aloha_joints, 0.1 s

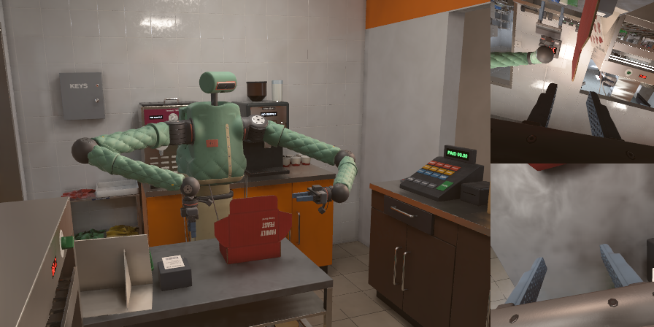R joints 89 58 -111 124 77 -72 -20, 605 -254 123, 0 1 -100, 100 -3 0, 74. L joints 54 57 -66 99 164 -55 85, 750 194 273, -4 -100 0, 100 -4 -3, 42. Torso joints 844. Base. Camera 2336 -551 775, -93 30 -19, 31 95 -2
[0.937, 1.001, -1.160, 1.720, 2.859, -0.953, 1.486, 0.38, 1.552, 1.013, -1.934, 2.167, 1.338, -1.255, -0.350, 0.67, 0.844, 0.000, 0.000, 0.000]

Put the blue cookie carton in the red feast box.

[0.937, 1.000, -1.160, 1.718, 2.859, -0.954, 1.486, 0.38, 1.565, 1.146, -1.953, 2.189, 1.329, -1.256, -0.467, 0.73, 0.845, 0.000, 0.000, -0.001]
